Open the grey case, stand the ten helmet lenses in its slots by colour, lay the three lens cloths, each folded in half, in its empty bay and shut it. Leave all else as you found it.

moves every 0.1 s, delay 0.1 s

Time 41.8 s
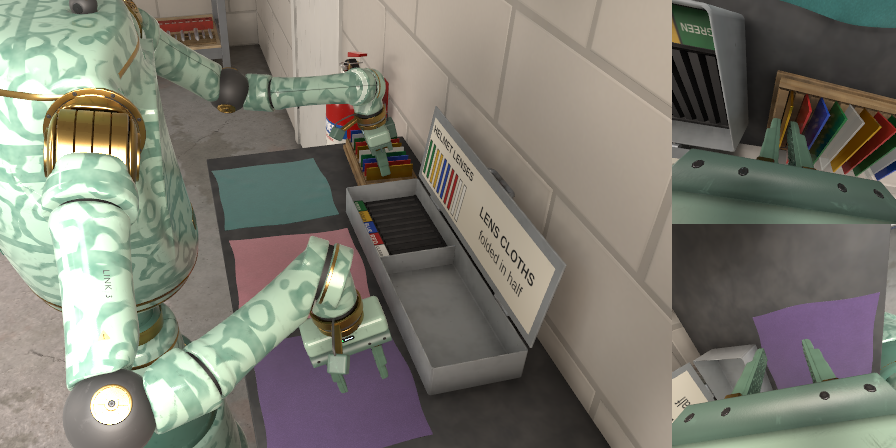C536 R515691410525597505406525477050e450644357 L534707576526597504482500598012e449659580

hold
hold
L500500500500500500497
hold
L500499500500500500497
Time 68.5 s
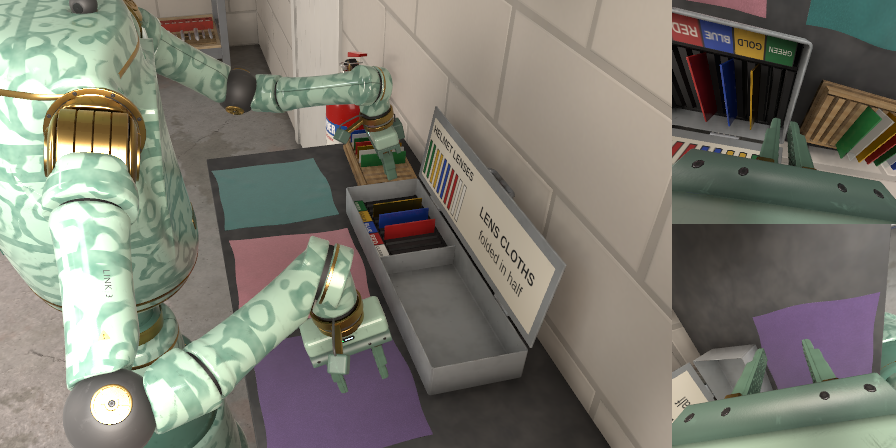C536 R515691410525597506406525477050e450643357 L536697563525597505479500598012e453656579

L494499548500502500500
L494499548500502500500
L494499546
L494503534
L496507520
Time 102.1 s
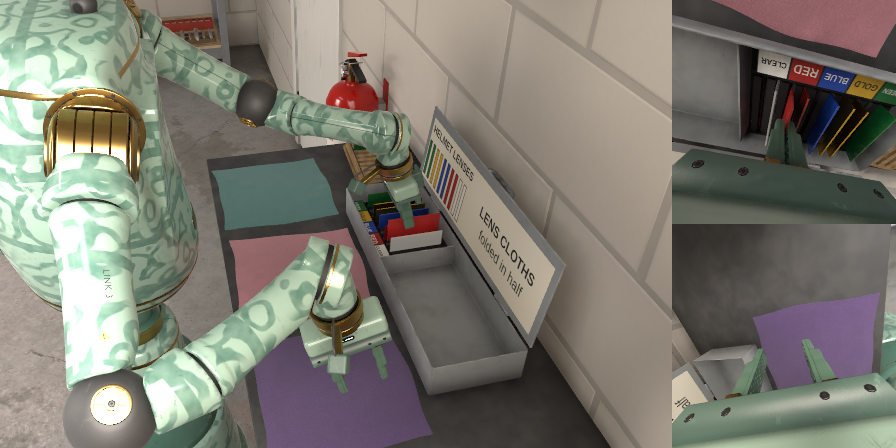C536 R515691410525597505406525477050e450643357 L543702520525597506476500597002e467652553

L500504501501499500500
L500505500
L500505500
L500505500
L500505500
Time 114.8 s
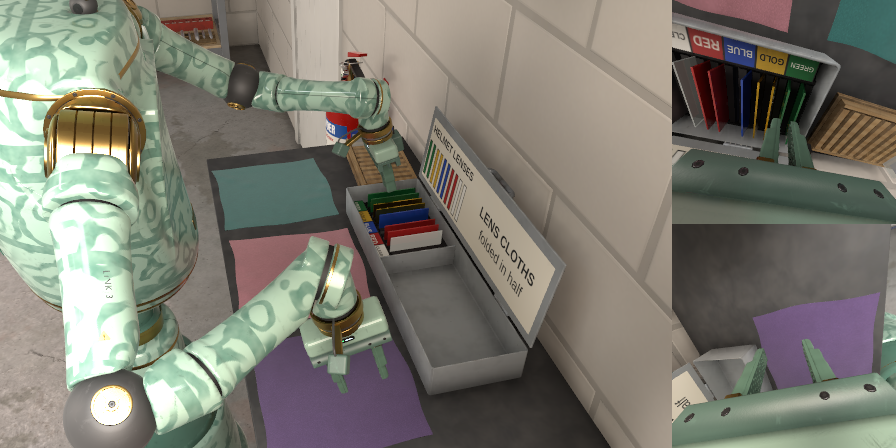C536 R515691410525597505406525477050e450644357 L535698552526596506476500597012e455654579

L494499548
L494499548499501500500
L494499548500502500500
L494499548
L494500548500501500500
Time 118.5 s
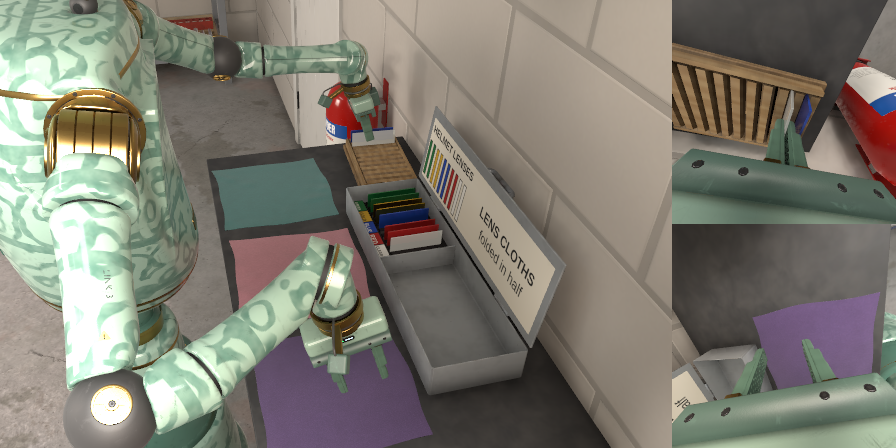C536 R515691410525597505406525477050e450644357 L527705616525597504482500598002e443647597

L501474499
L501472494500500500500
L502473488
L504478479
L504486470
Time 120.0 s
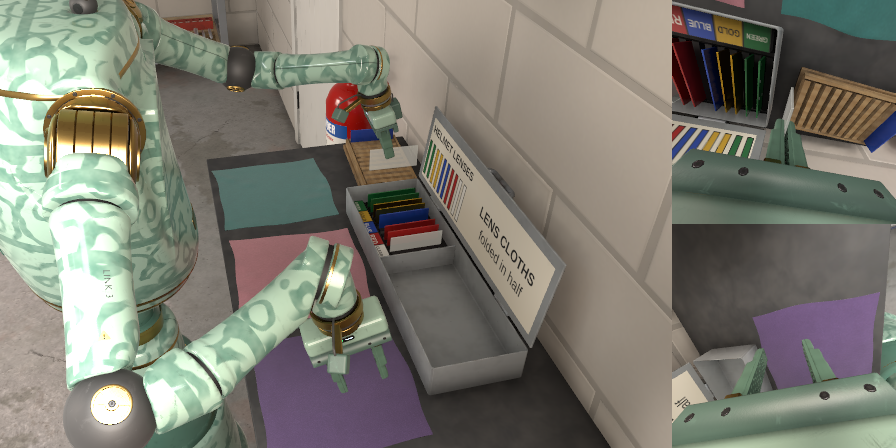C536 R515691410525597505406525477050e450644357 L536690562525597506479500598002e456649583

L508499452500499500500
L507499453
L507500453500499500500
L508499453
L508499453500499500500
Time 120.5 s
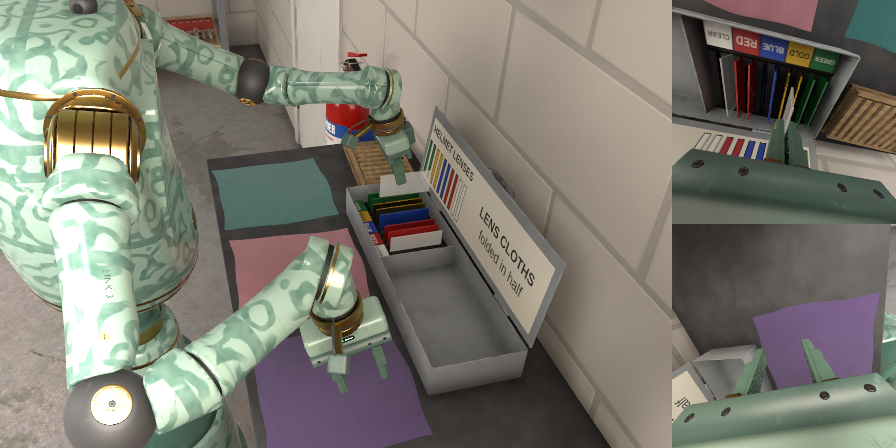C536 R515691410525597505406525477050e450644357 L541690536525597506477500597002e465649568

L507500452
L507499453500499499500
L507500455
L506504465
L504508478
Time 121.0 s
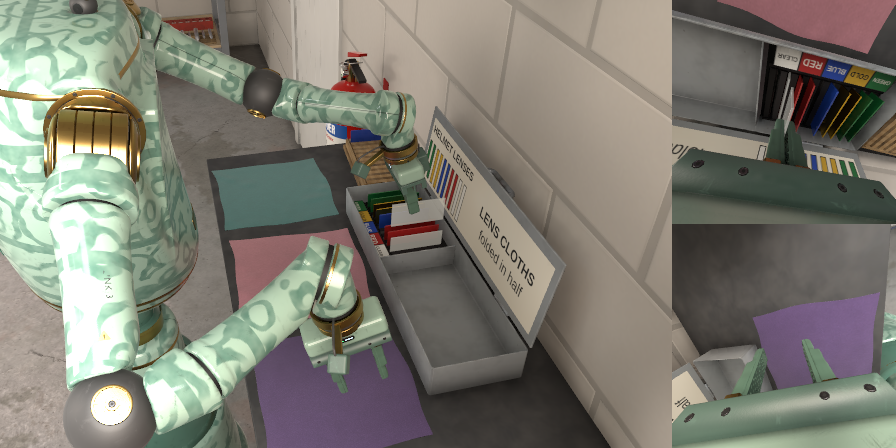C536 R515691410525597505406525477050e450644357 L545691512525597507476499597002e472646549

L502515490
L500520498
L500521501
L499520501
L499513500
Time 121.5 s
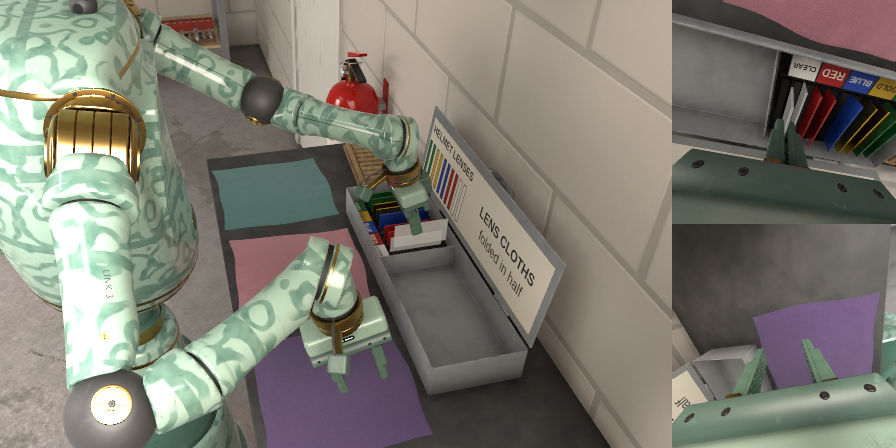C536 R515691410525597505406525477050e450644357 L546701510525596506476500597002e471648546

hold
hold
hold
L500501500
L500503500500499501500
L500504500
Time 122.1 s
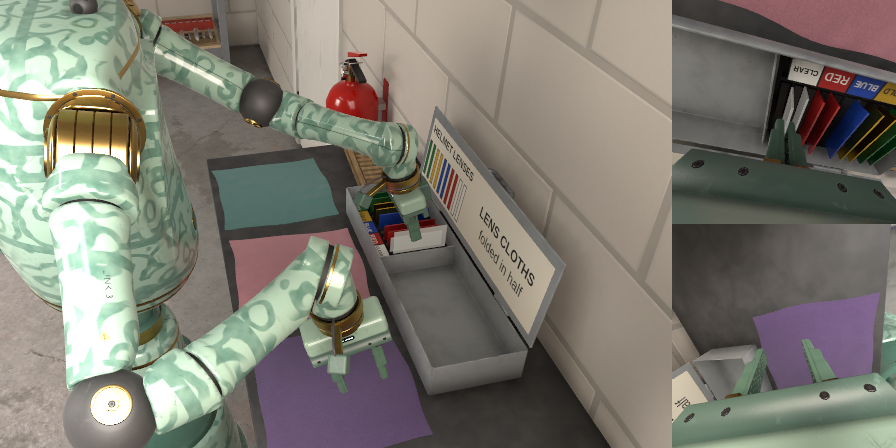C536 R515691410525597505406525477050e450644357 L546703510525597507476500597002e471648545

L500504500
L500505500
L500505500
L500505500
L500506500
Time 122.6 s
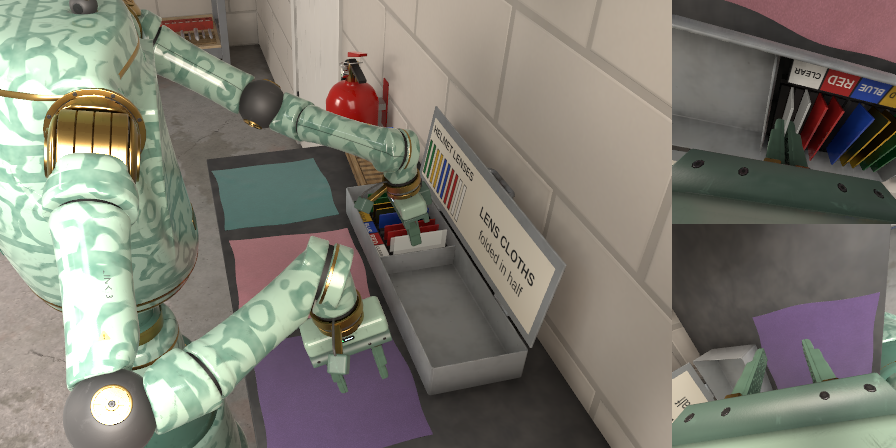C536 R515691410525597505406525477050e450644357 L546706510525597507476500597002e471649544

L499506500
L499505500
L500505501
L500504500
L499502500
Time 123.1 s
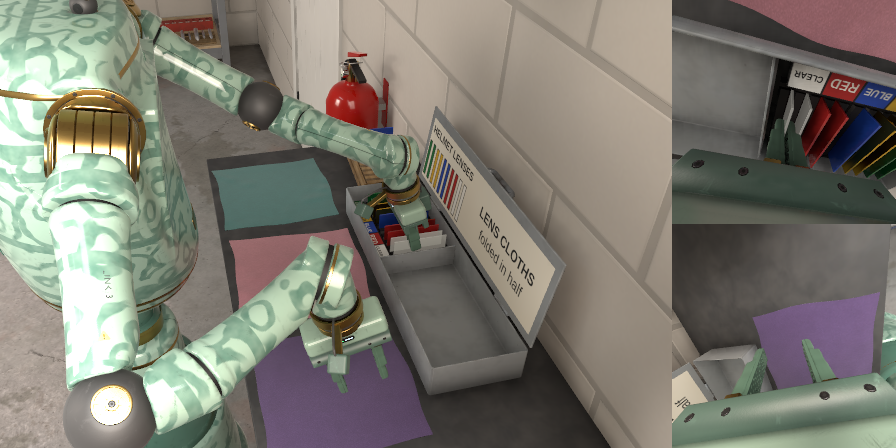C536 R515691410525597505406525477050e450644357 L546709510525597507476500597002e470649543

hold
hold
L500500500500500500510
hold
hold
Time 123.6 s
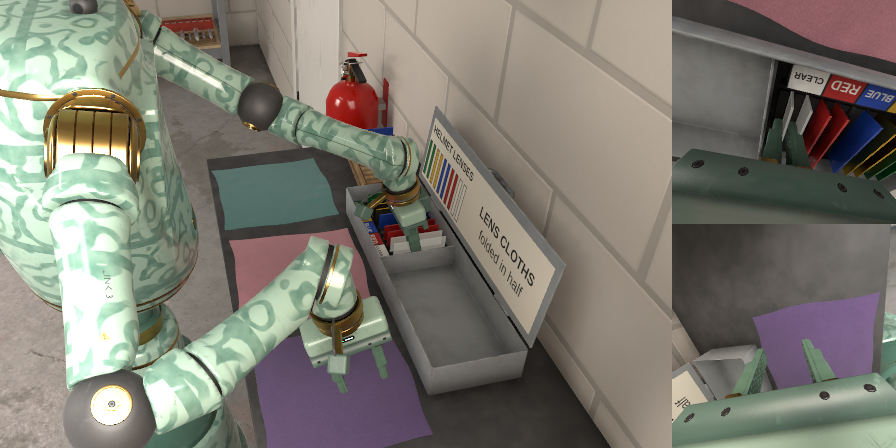C536 R515691410525597505406525477050e450644357 L546709510525597507476500597012e470649543

hold
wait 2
L500495500
L500489500e502496506
L499484500e503495507
L499480502
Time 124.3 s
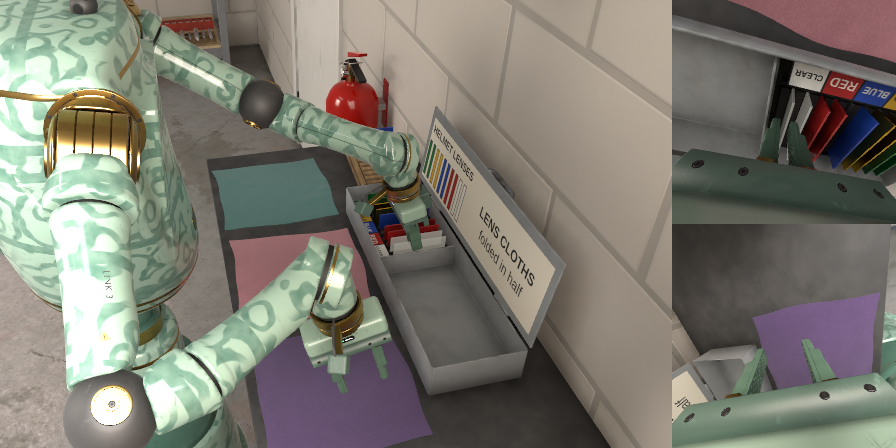C536 R515691410525597505406525477050e450644357 L546706510525597507476500597012e471648545

L499478504
L498479510
L495487526
L492495541499500500500
L491500549499501500500
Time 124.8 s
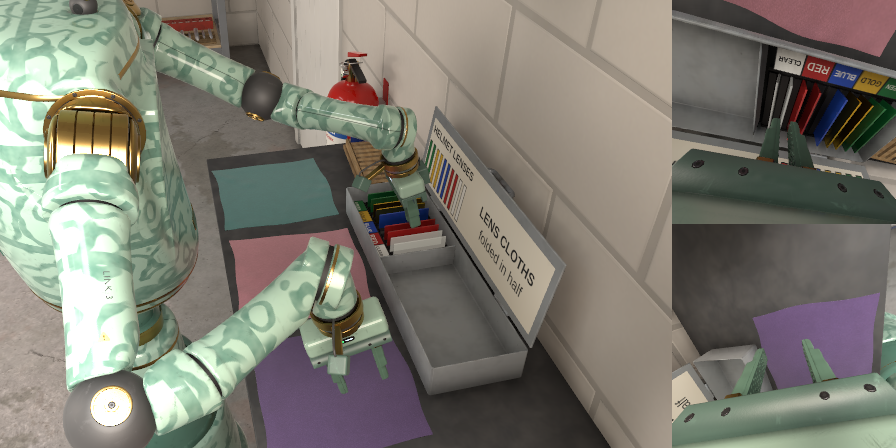C536 R515691410525597506406525477050e450644357 L544697520525597506476500597012e469649555

L491500550
L491500549
L492499549500501500500
L492500549
L491500549500501500500
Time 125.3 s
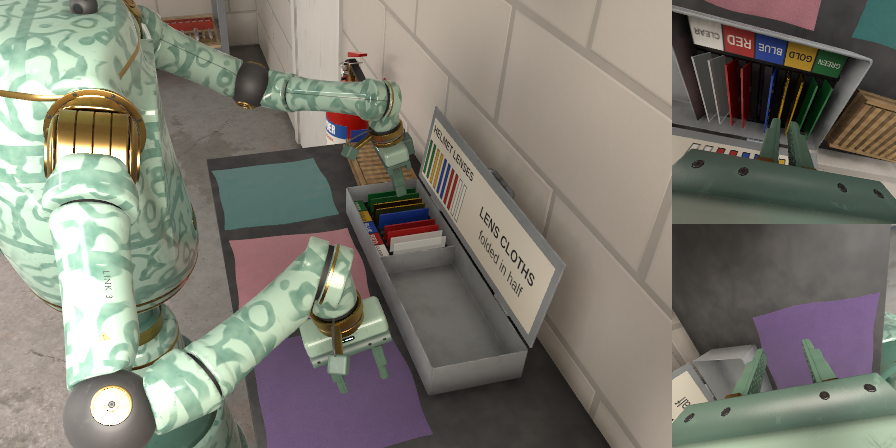C536 R515691410525597506406525477050e450644357 L539697547525597505477501597012e460651574

L491499549
L491499549
L492499549500501500500
L492500549
L491500549
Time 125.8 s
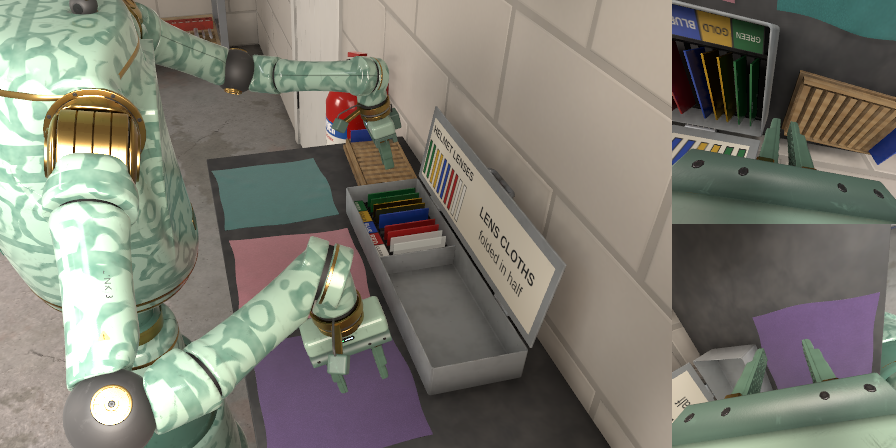C536 R515691410525597505406525477050e450644357 L535697574525597505479501598012e451650588

L491499548500501500500
L491499548
L492499549
L491500549
L491499549500501500500
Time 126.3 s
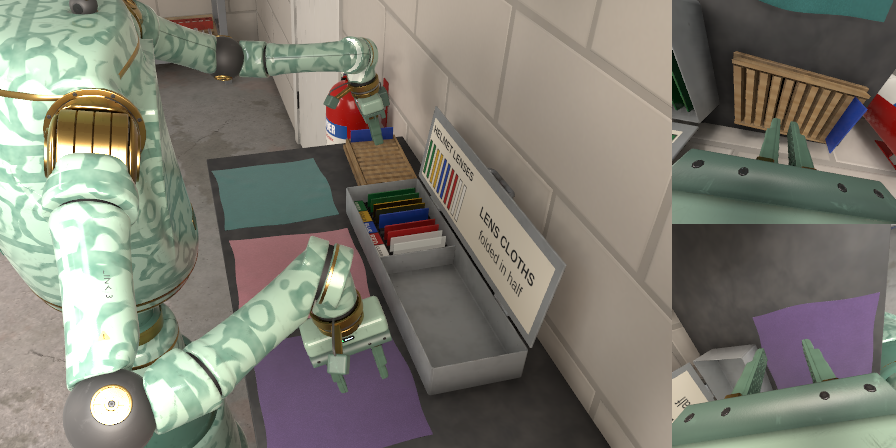C536 R515691410525597505406525477050e450644357 L530697600525597504480501598012e444646597

L491499549
L492499546
L494503534501500499500
L496507520
L498511508
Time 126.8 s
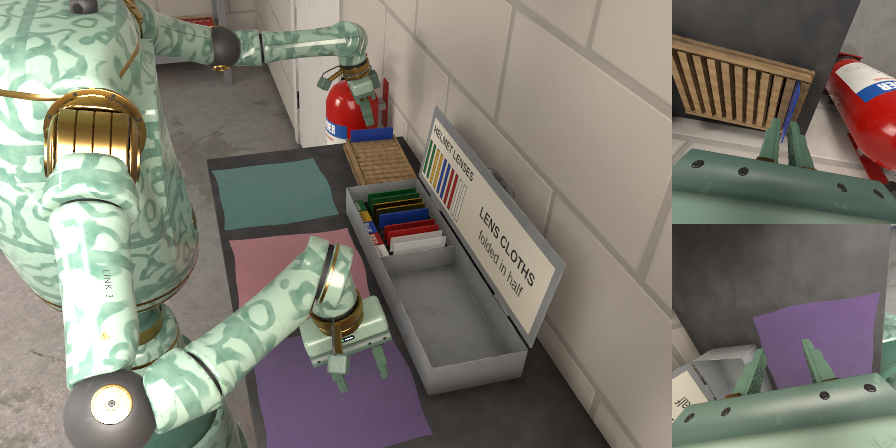C536 R515691410525597505406525477050e450644357 L526698621525597504482501598012e442643600

L499513502500500500500
L500515500
L500516499
L500513499
L499510500
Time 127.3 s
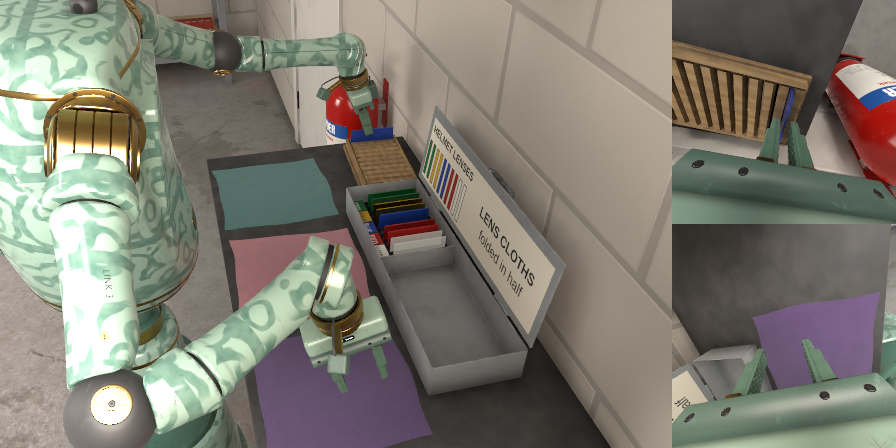C536 R515691410525597505406525477050e450644357 L526706621525597504482501598012e444645598

hold
hold
hold
L500500500500500500497
hold
L500499500500500500497
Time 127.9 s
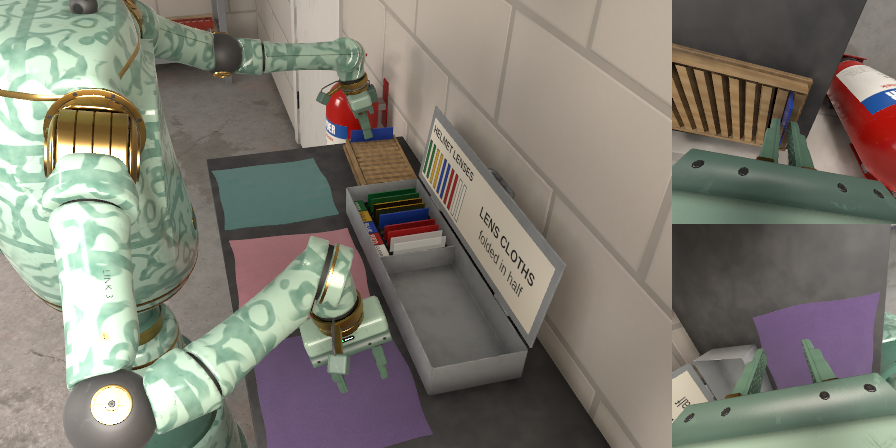C536 R515691410525597505406525477050e450644357 L526708621525597504482501598008e444646598

hold
L499499499500500500497
hold
L500500500
hold
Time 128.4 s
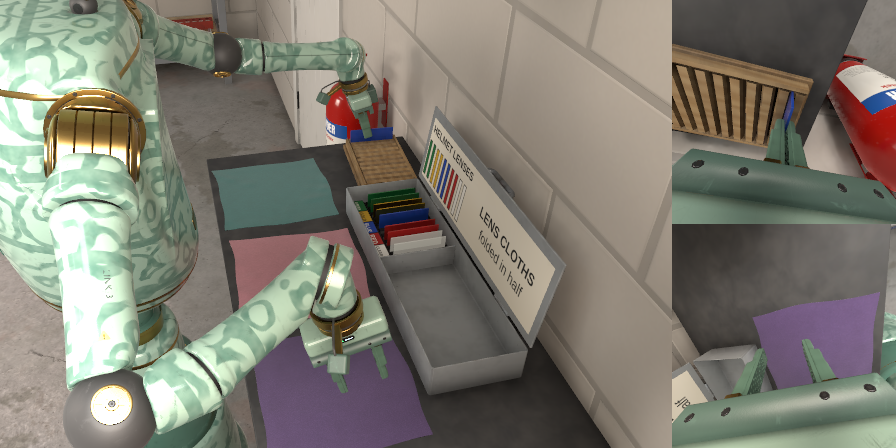C536 R515691410525597505406525477050e450644357 L526707621525597504482501598002e444646598

hold
L499500500500500500506
hold
hold
L500500500
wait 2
L500494500501500500500
L500487500
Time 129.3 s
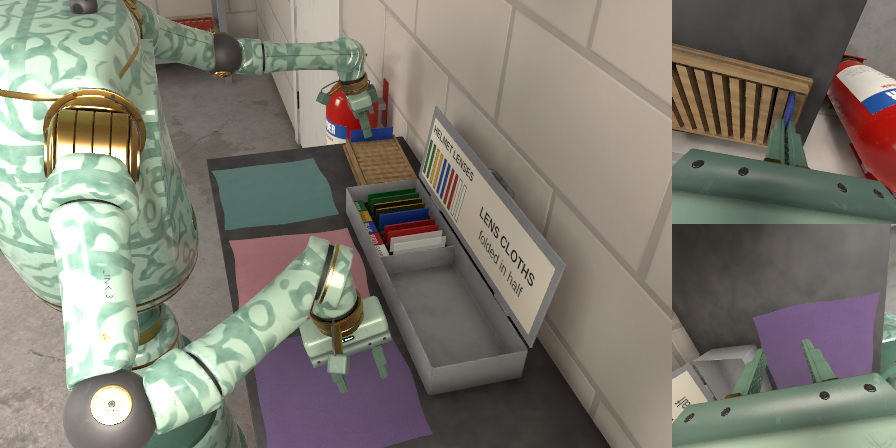C536 R515691410525597505406525477050e450644357 L526707621525597505482500598002e443646598

L499480500
L499474499
L501472494e498489508
L503473489
L504478479
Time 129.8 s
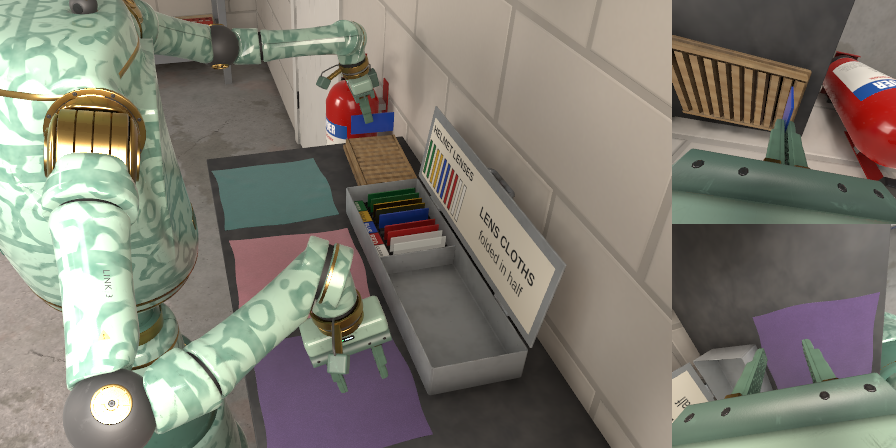C536 R515691410525597505406525477050e450643357 L527694619526597505482500598002e442641602

L504485470
L505493460
L507498452
L508500448500499500500
L507500449
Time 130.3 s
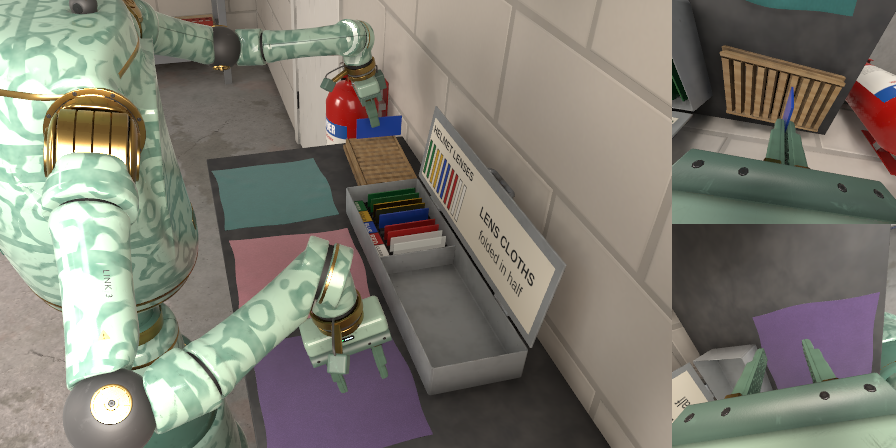C536 R515691410525597505406525477050e450644357 L530690596526596506481499598002e444643599

L507500448499499500500
L508500448499499500500
L508500449500499500500
L508499449500499500500
L507499448
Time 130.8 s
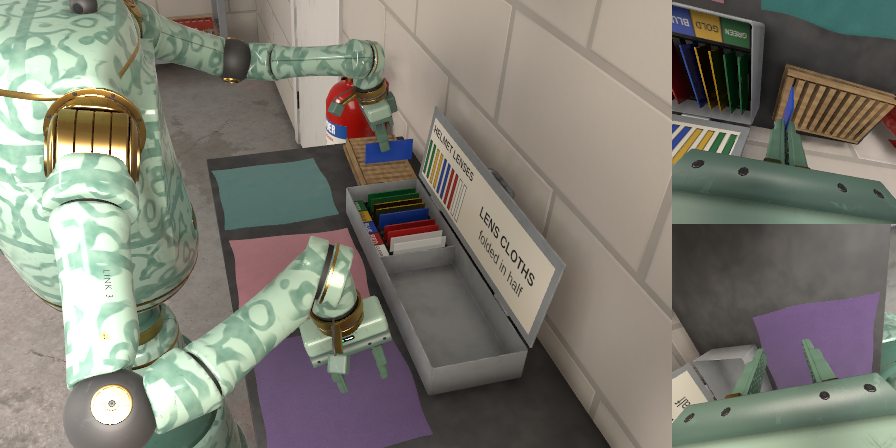C536 R515691410525597505406525477050e450644357 L535690569526596506479500598002e453647589

L507500448500499500500
L507500449500499500500
L507499449500499500500
L507499449500499500500
L507500451500499500500
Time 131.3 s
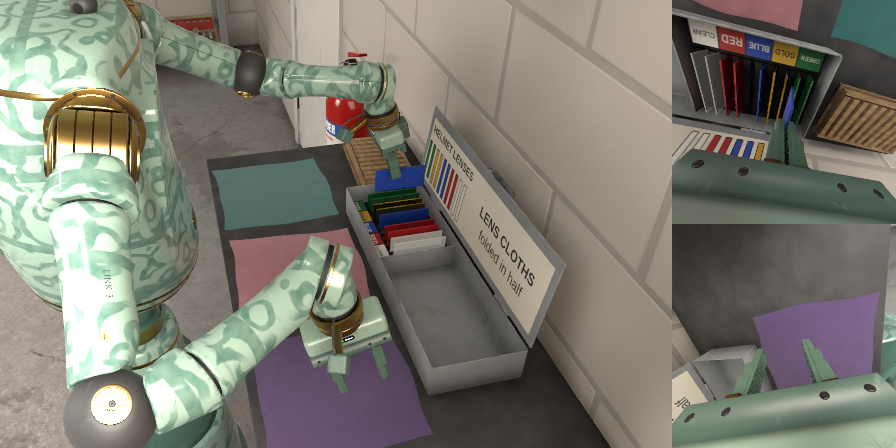C536 R515691410525597505406525477050e450643357 L539690541525597506477500597002e463648574

L506504463
L504509477
L502515491
L500520498
L500522500
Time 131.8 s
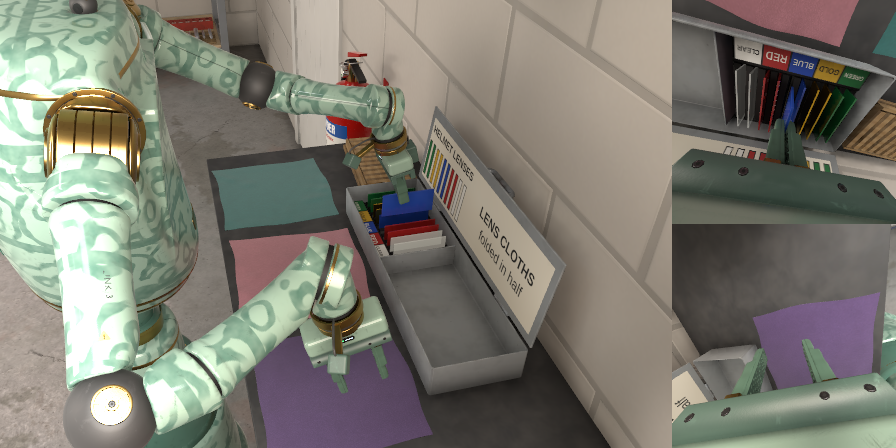C536 R515691410525597505406525477050e450643357 L541697529525597506476500597002e466649564

L500520500
L499512500
hold
hold
hold
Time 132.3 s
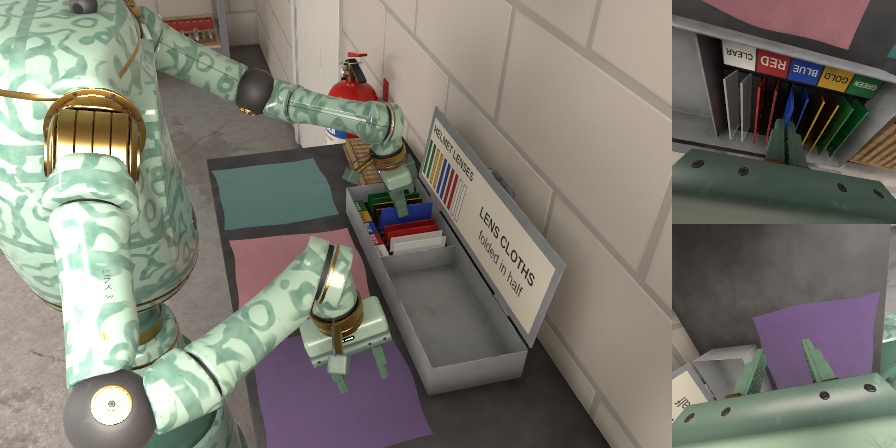C536 R515691410525597505406525477050e450644357 L541702529525597506476500597002e465651564

L500500500
L500502500500499500500
L501504500
L501505500
L500505500
L499505500
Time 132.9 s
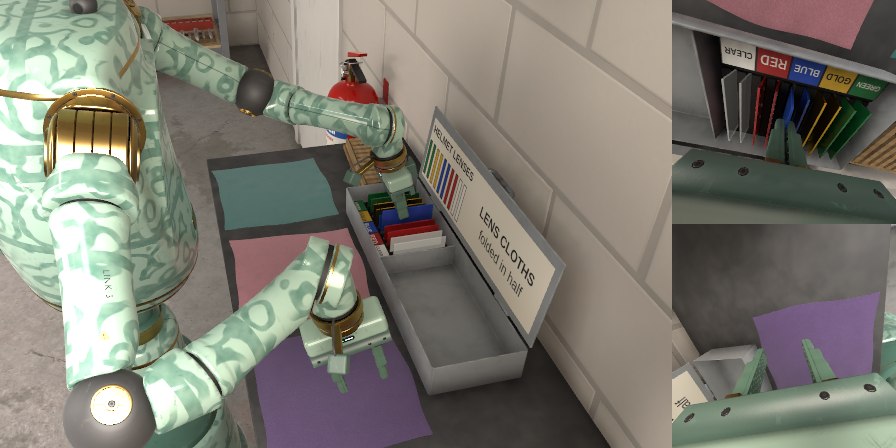C536 R515691410525597505406525477050e450644357 L541704529525597507475500597002e465652563

L499505500
L499505500
L500505500
L500506500
L499506501
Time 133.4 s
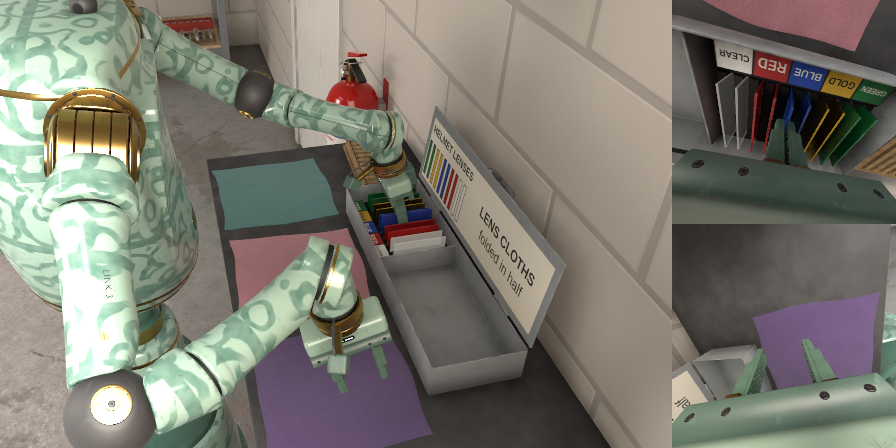C536 R515691410525597505406525477050e450644357 L541707529525597507475500597002e465653562

L499505501
L500503500
hold
hold
hold
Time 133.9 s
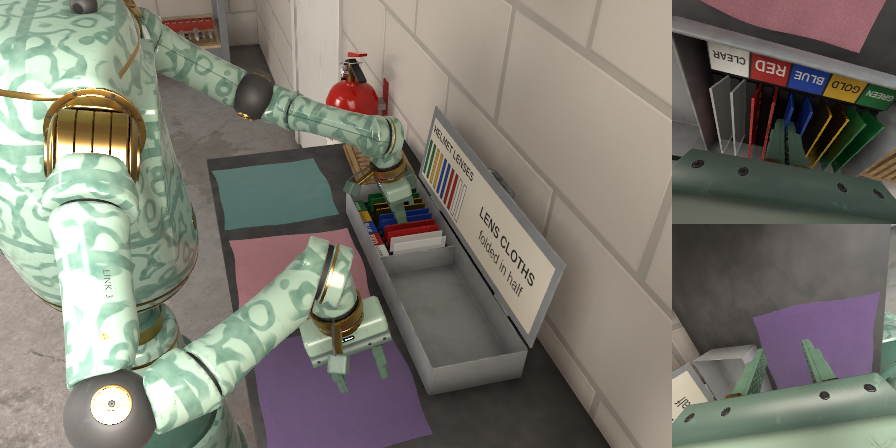C536 R515691410525597505406525477050e450644357 L541709529525597507476500597002e464653562

hold
L500500500500500500510
hold
hold
hold
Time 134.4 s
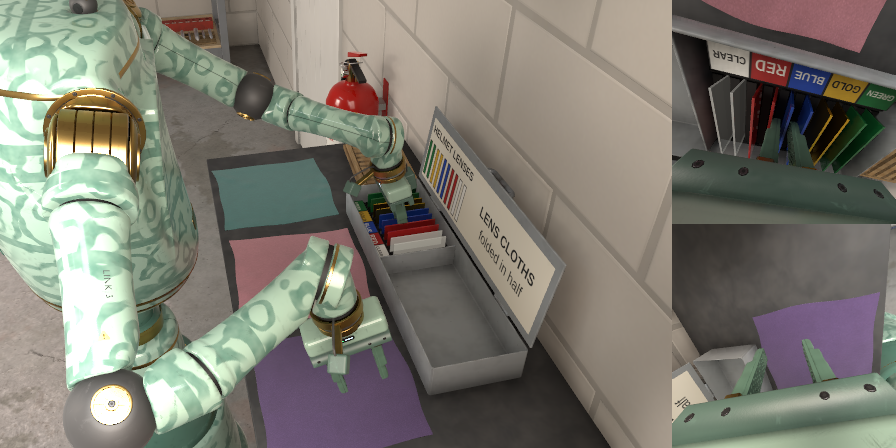C536 R515691410525597505406525477050e450644357 L541709529525597507476500597012e465653561

L499499501
hold
hold
hold
hold
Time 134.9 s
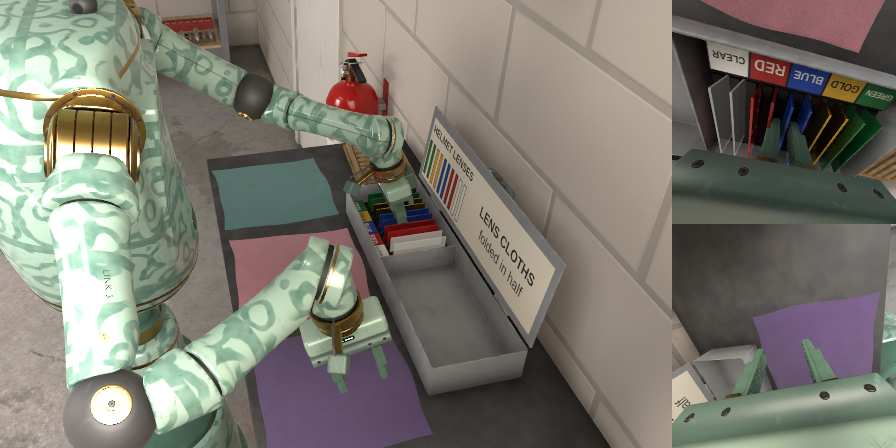C536 R515691410525597505406525477050e450644357 L541709530525597507476500597012e464653562

hold
hold
hold
hold
hold
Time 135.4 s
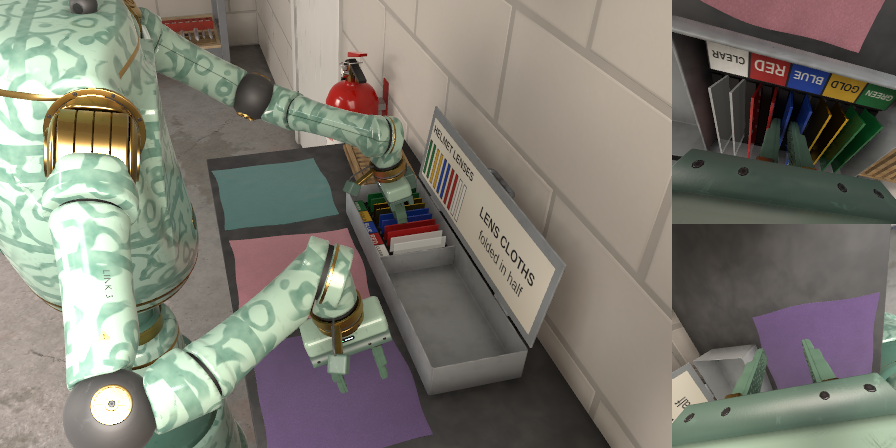C536 R515691410525597505406525477050e450644357 L541709530525597507476500597012e464653562

R498499505 L500495500
R497499510 L500489500
R496500516 L500483500
R495500522 L499479500
R493499528 L494474498
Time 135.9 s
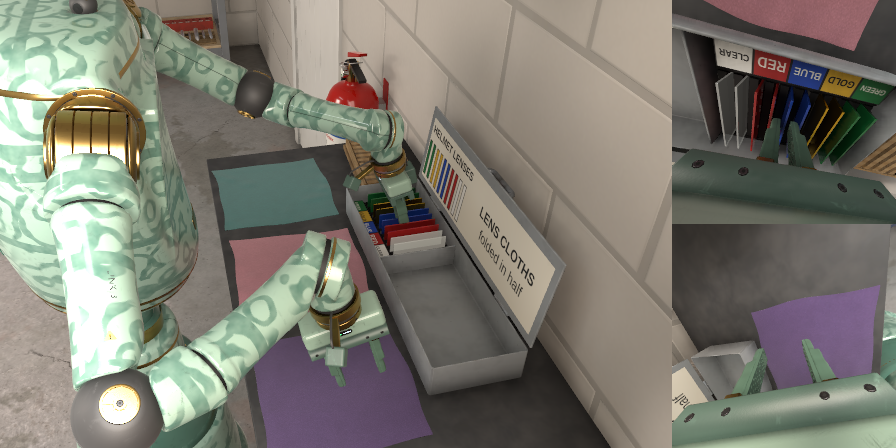C536 R514691415525597505406525477050e453646359 L541704530525597507475500597012e465652563

R492499532 L488474498500501501538
R491501533500500501500e517520520 L482484501500507502500
R491502532500500502500e517520522 L478495506501514503500
R491502532500499503500e517517523 L476501508501517503500
R491502531499499503500e518515523 L476502508501518503500
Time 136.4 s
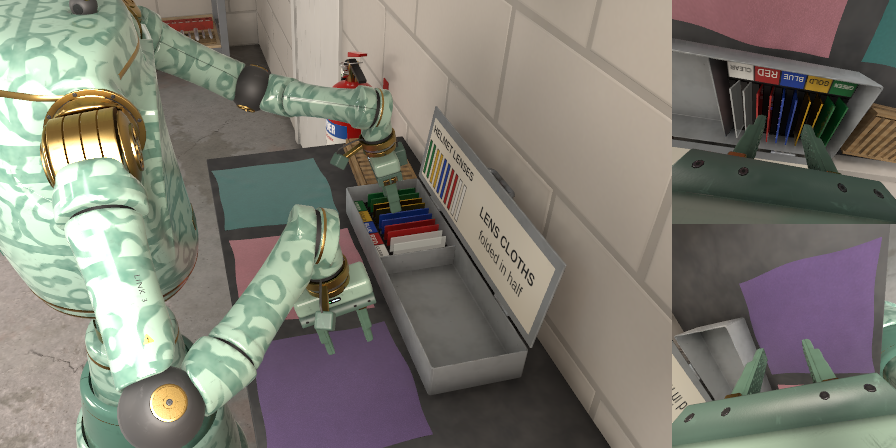C536 R510691431523597505406523477050e462655370 L533696531524597504489498599050e461652571

R491503530499500503500e518514524 L476501507502518503500
R491503530500500503500 L476502507502517503500
R491503530500500503500 L476501508502517503500
R490502530500500503500 L476501508501518504500
R490502530500500503500 L476502508501518504500
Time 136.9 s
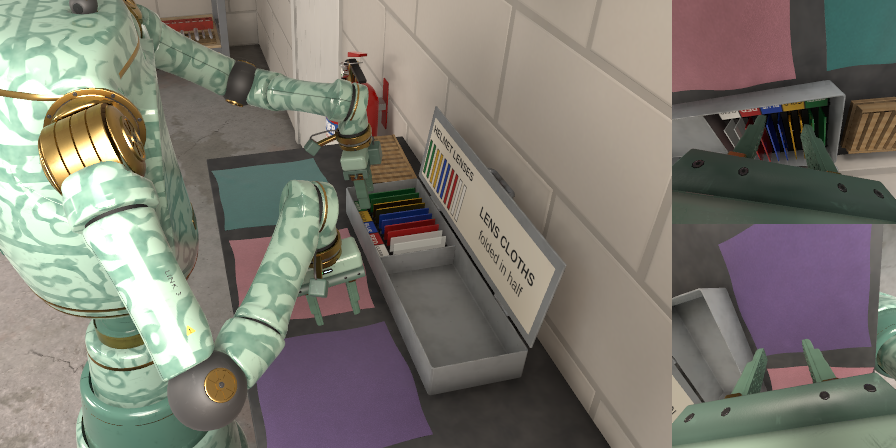C536 R505693447518598504404518476050e472661383 L520696535520598500521495598050e454653581

R491502530499500503500 L476502508502517503500
R491503530499500503500e514507528 L476501508502517503500
R491503530500500503500e513506528 L476501508501517503500
R491502530500500502500e518499524 L477501508501517503500
R491502530500500502500e519495524 L477501509502517503500
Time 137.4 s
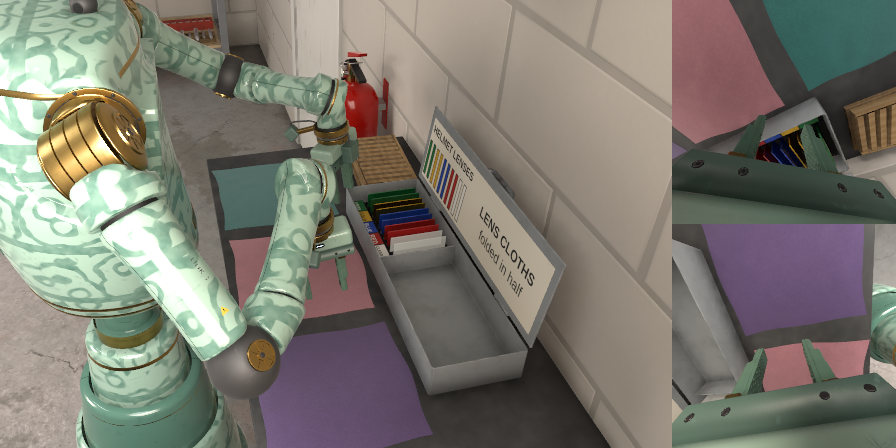C536 R500695464512599503404512477050e481663397 L507697539514599498552495585050e446653589

R491502530500500503500e515498526 L476501508502517503500
R490502530500500503500e510501528 L476501508502517503500
R490502530500500503500e510499528 L476501508501517503500
R491502530500499503500e513494527 L477500509501517503500
R491503529500499503500 L476501509502517504500
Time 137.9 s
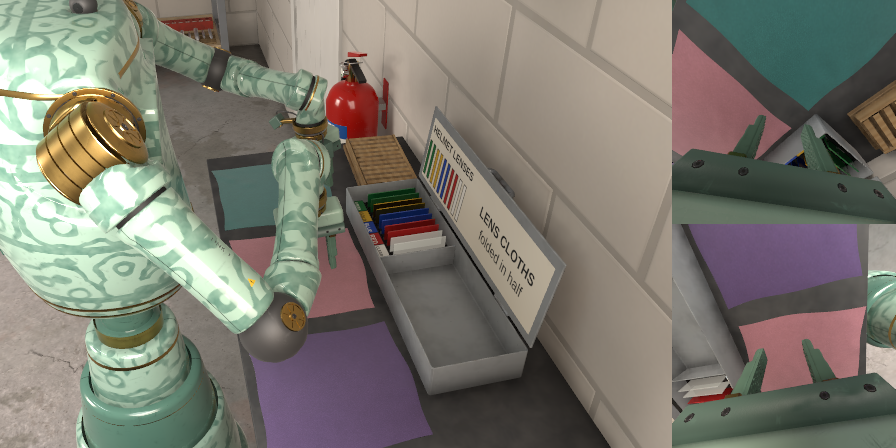C536 R496696480507600501403507477050e488661412 L495698544508600497577496564050e439652596

R491502529500500502500 L477501508502517503500
R490502529500500502500 L477501508502517503500
R490502530500500503500 L476501509502517503500
R491502530500500503500 L476501509501517503500
R492502528500500502500e497502529 L478501508501516503500
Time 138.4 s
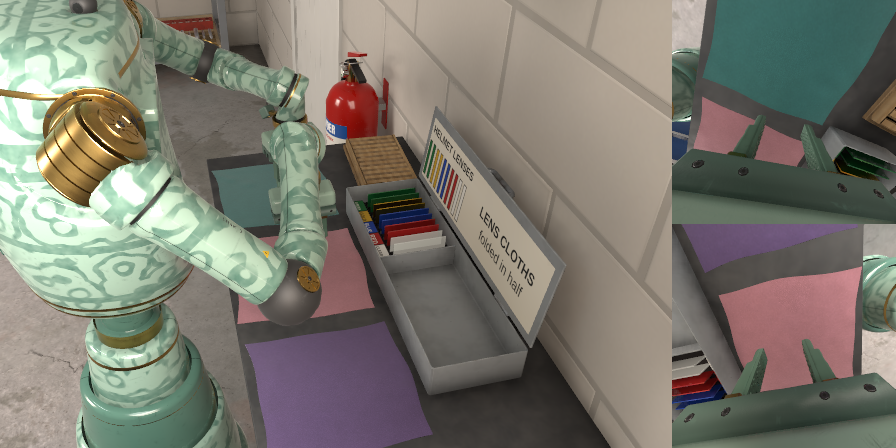C536 R491698496502600500403502476050e490660428 L482698548502600499593498536050e431650602

R495501517500500501500e496503518 L486500504501510502500
R497500505500500501500 L495500501
hold
hold
hold
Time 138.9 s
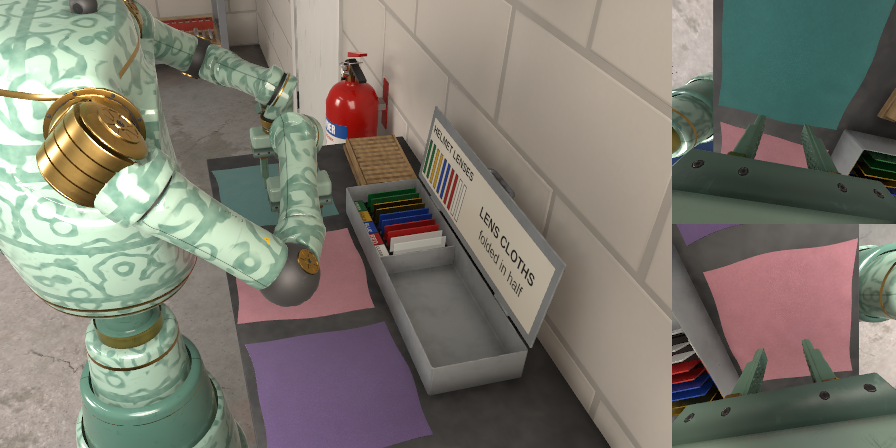C536 R489699502500600500403500476050e489661432 L477699550500600500597500524050e429649603

B500505500
B500514500
B500524500
B500533501
B500541501
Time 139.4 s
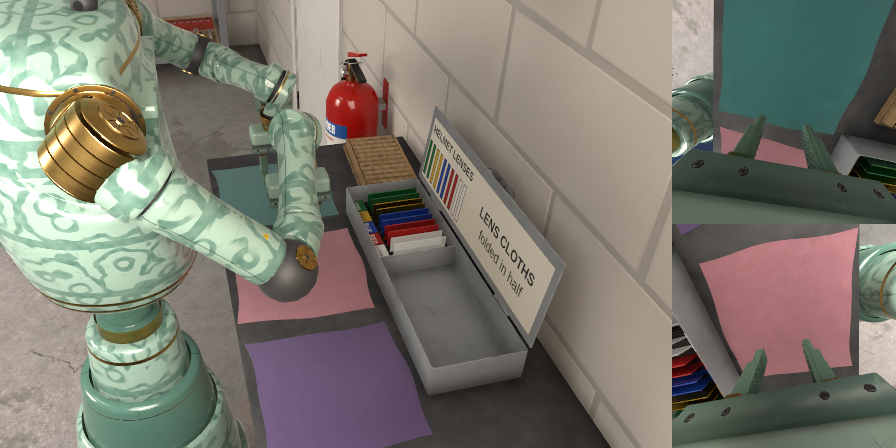C536 R487699509500600500403500476050e487661441 L476698557500600500597500525050e427649612

B500546500
B500548500
B500548500
B500547500
B500543501
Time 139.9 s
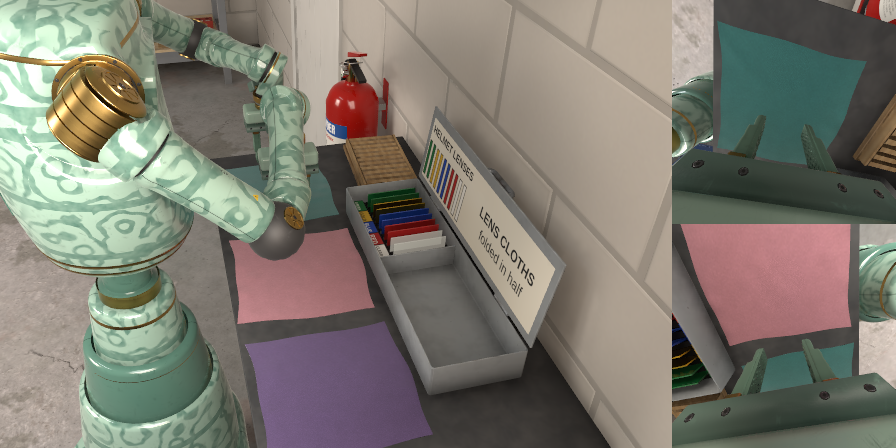C536 R481699533500600500403500476050e481661466 L469699582500600500597500525050e421649637

B500537501
B500529500
B500520500
B500509500
hold
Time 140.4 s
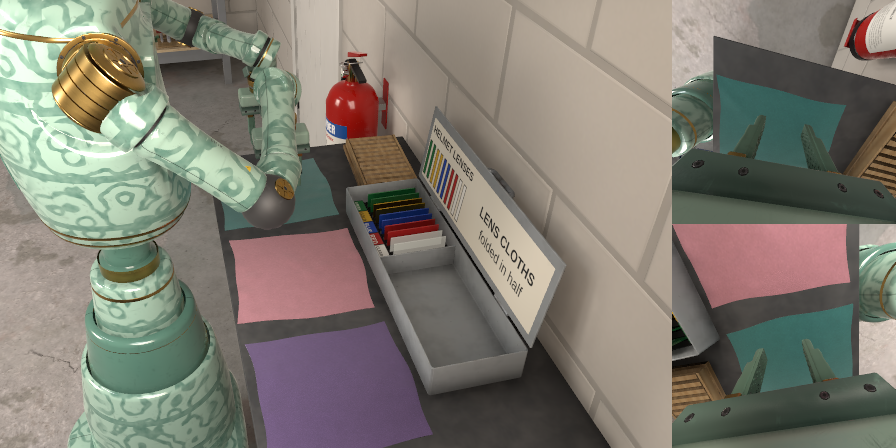C536 R477699549500600500403500476050e478661480 L465699598500600500597500525050e417649650

hold
hold
hold
hold
hold
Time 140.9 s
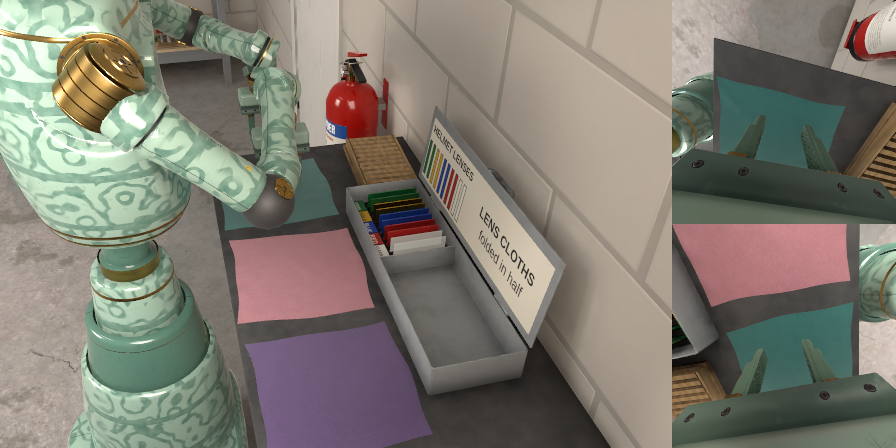C536 R477699549500600500403500476050e478661479 L465699597500600500597500525050e417649650

R498513499 L499513499
R495526499 L497526499
R494531498 L496531499500501500500
R495529498e480517497 L497529499
R497522499e484513498 L499522499
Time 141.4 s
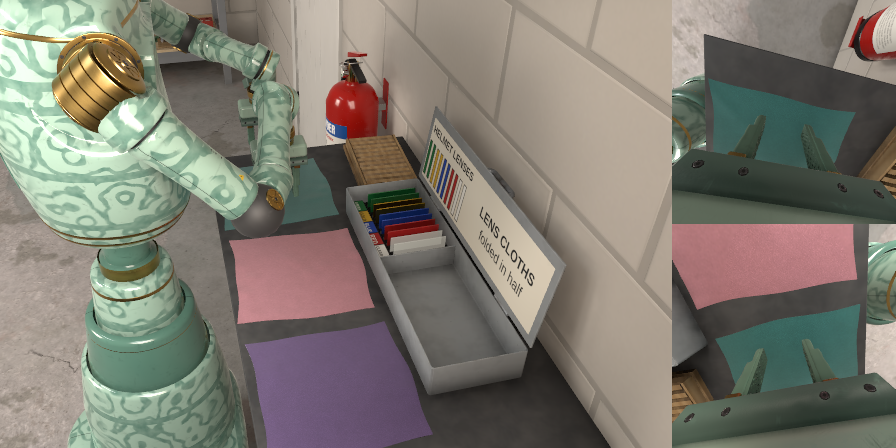C536 R476709548500600500403500476050e470668478 L464709597499600500597501524050e413655647

R499514499 L500514500
R500510500 L500510500
R500509500 L499509500
R499505500 L499505499
hold
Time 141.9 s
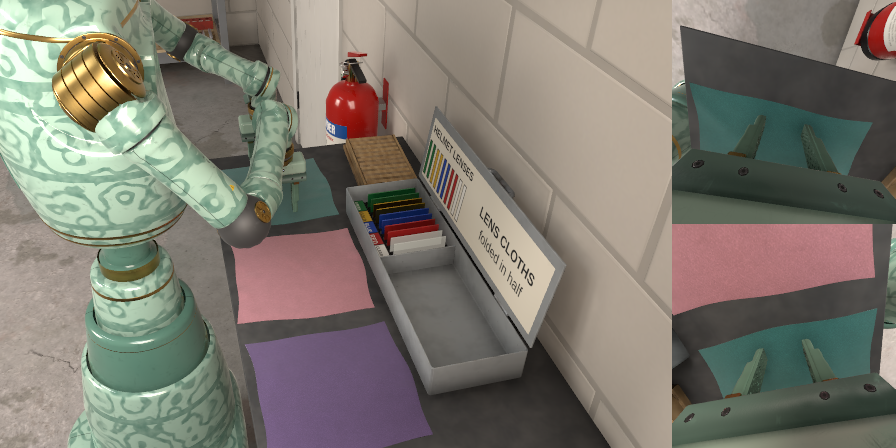C536 R475716548500600500403500476050e467671478 L464716597499600500597500524050e412657646

hold
R500500500 L500500500
R500501500 L500501500
R500502500 L500502500
R500503500 L500502500
R499503500 L499502500
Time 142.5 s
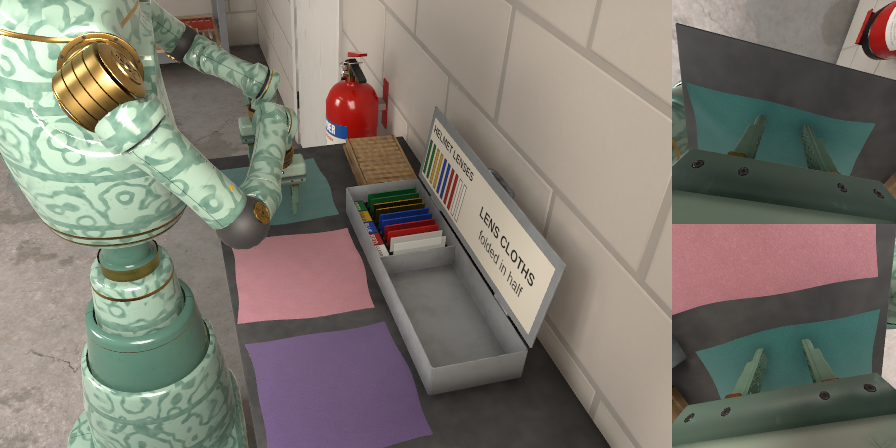C536 R475717548500600500403500476050e467671478 L464717597500600500597500524050e412658645

R499502499 L499502500
R500502499 L500502500
R500502500 L500502500
R500503500 L500503500
R500503500
